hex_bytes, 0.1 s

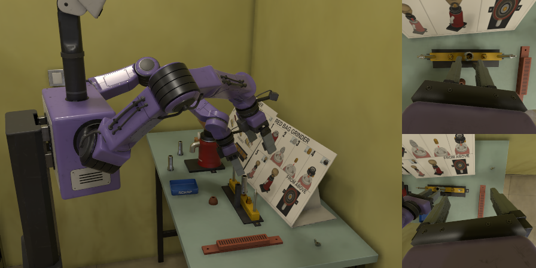R 198 481 1170, 39 90 20, 45 0 -89, 94. L 154 668 1360, 43 90 3, 7 0 -100, 34. Base. Camera 814, 1 36 93, 100 -1 0

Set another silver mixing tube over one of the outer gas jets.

80080080080080080000077F7837DE8258027B476E800800800
